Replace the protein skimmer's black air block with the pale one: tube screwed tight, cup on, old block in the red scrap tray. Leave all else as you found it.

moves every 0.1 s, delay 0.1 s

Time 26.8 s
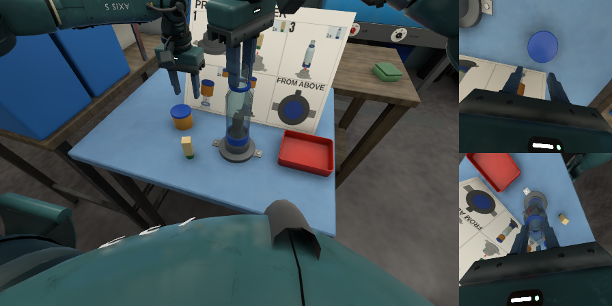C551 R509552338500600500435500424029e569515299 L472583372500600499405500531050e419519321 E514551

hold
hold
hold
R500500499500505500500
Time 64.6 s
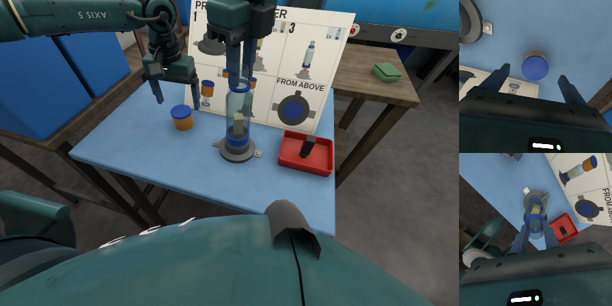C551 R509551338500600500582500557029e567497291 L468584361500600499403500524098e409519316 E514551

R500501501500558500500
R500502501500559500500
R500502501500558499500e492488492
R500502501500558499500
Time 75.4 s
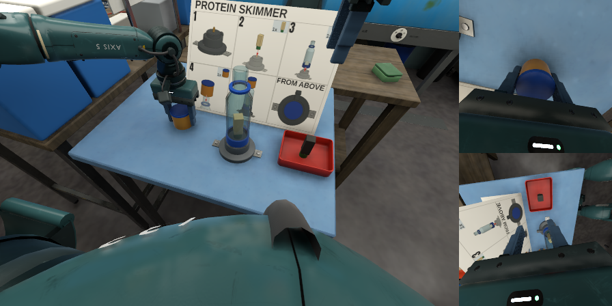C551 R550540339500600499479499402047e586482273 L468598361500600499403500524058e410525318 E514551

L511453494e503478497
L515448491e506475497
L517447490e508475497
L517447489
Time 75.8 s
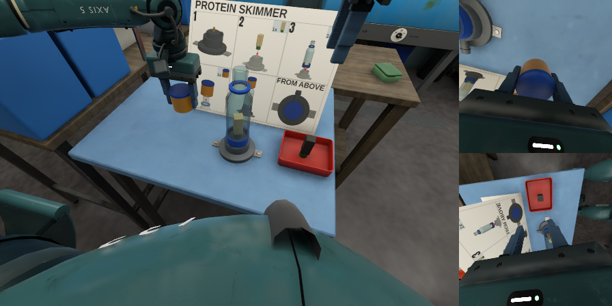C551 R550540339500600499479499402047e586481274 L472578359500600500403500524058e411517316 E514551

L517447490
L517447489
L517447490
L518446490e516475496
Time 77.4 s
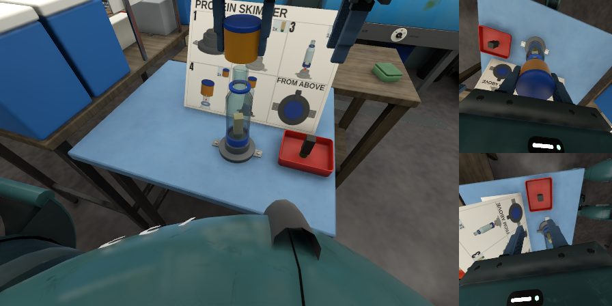C551 R550539339500600499479499402047e586482274 L508537337500600500403500524058e437493315 E514551

hold
L500509500
L500517500
L500519500
L500517500
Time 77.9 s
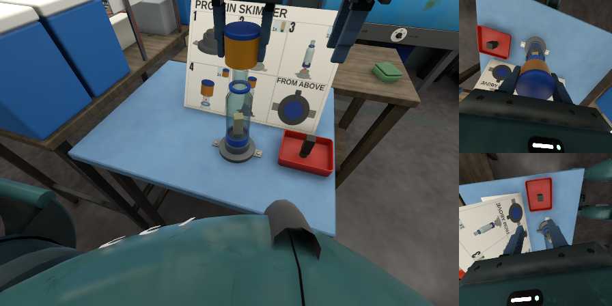C551 R550539339500600499479500402047e586482274 L508540337500600500403500524058e437494316 E514551

L500518500
L500519500
L500517500
L500513500
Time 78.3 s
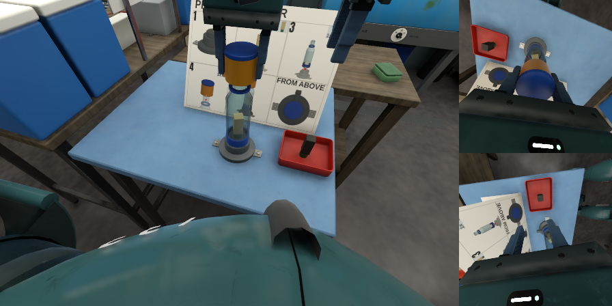C551 R550539339500600499479499402047e586482273 L508548337500600500403500524058e436497318 E514551

hold
L500502500
hold
hold
L500500500
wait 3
L500500500500500500518
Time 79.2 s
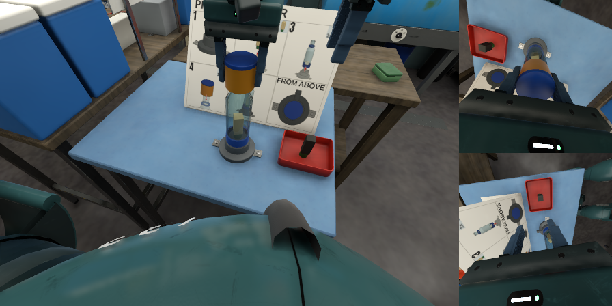C551 R550539339500600499479499402047e586482273 L508551337500600500403500524058e435499318 E514551

hold
hold
hold
hold
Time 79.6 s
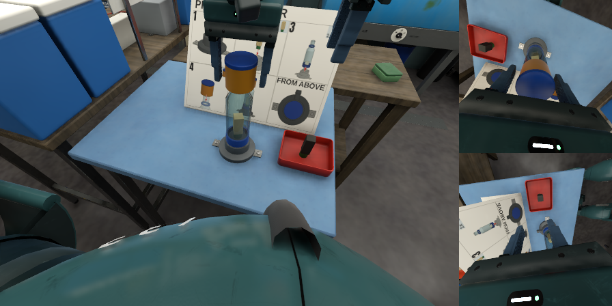C551 R550539339500600499479499402047e586482274 L508551337500600500403500524076e435499318 E514551

hold
L500497500
L500491500
L500481500
L500467500
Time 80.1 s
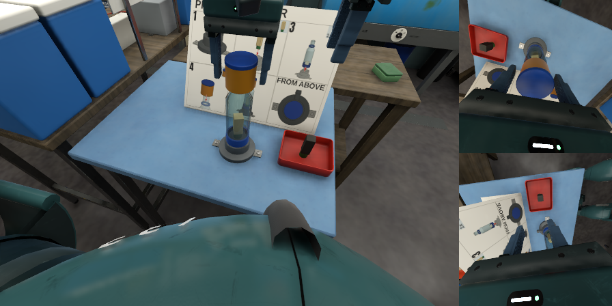C551 R550539339500600499479499402047e586482273 L508549337500600500403500524076e435498318 E514551

L498461497
L493467491
L487478482500500500514e486489489
L479487471e475491487
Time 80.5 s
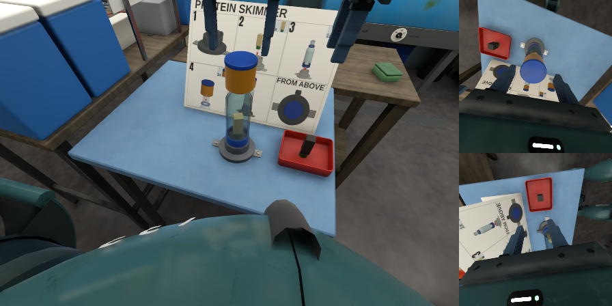C551 R550539339500600499479499402047e586482273 L505534333500600500403500524080e434493314 E514551

L473492463e468494486
L471494461499500500500e467496486
L474495465
L481496473
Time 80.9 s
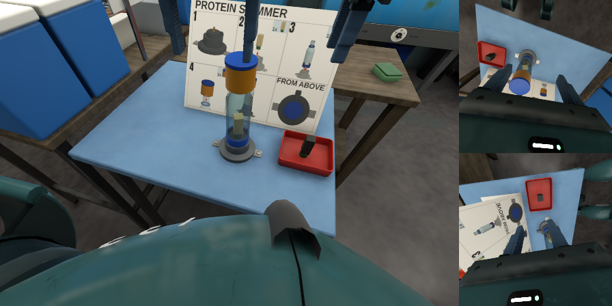C551 R550540339500600499479499402047e586482274 L495531319500600500403500524090e424491310 E514551

L489498484
L495499493
hold
L500500500
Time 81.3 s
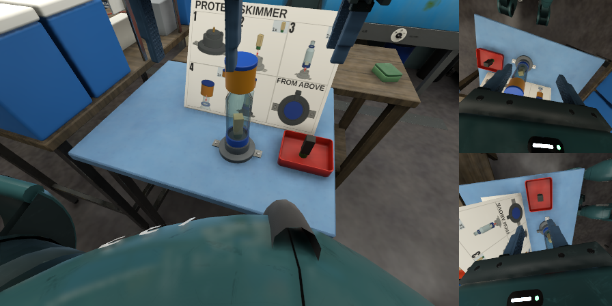C551 R550540339500600499479499402047e586482274 L491530314500600499403500524090e418491307 E514551

hold
hold
hold
hold
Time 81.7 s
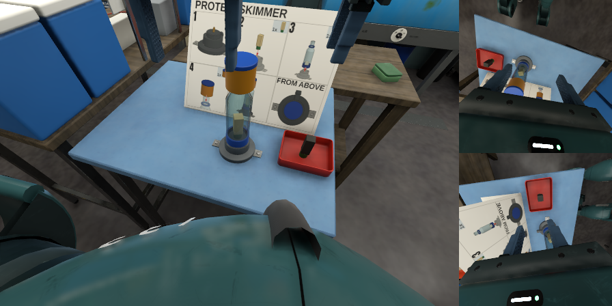C551 R550540339500600499479499402047e586482274 L491530314500600499403500524090e418491307 E514551

hold
hold
hold
hold
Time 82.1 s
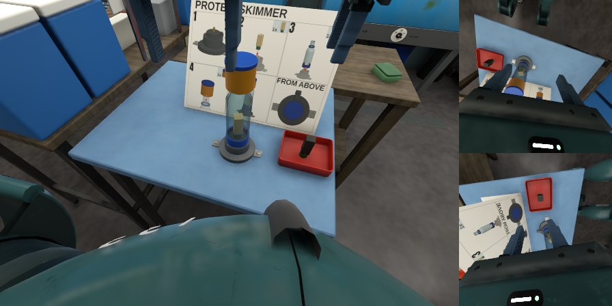C551 R550540339500600499479499402047e586482274 L491531314500600499403500524090e418491307 E514551

done
